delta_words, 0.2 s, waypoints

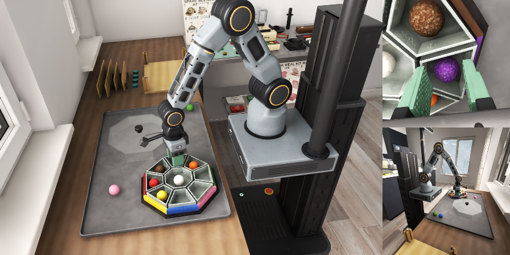R -89 698 767, 0 100 0, -39 0 92, 40. Base. Camera 753, -3 59 80, 100 5 0

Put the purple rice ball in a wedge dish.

R up 23 away 10 tipaway 0 B500500500
